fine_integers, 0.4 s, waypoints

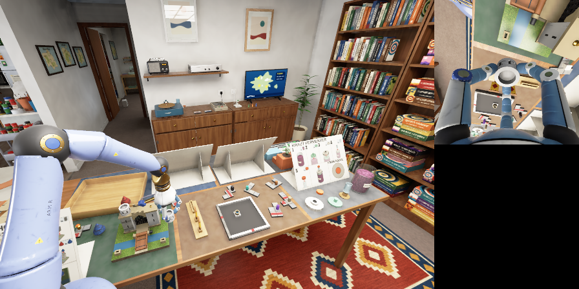R 388 -247 167, -1 -1 -100, 98 -22 -1, 38, tips 0 -26 146, 24 14 146, -23 13 146. Base. Camera -207 -302 801, 85 -24 -47, -29 -96 -2
38845,-24726,16672,-24495,-19647,203,3763,0,-2633,14620,2398,1419,14622,-2267,1324,14604,0,0,0

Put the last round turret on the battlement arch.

46508,-18347,17436,-17906,-25825,97,2260,0,-1553,14209,1028,606,14030,-986,592,14008,-1,-3,0
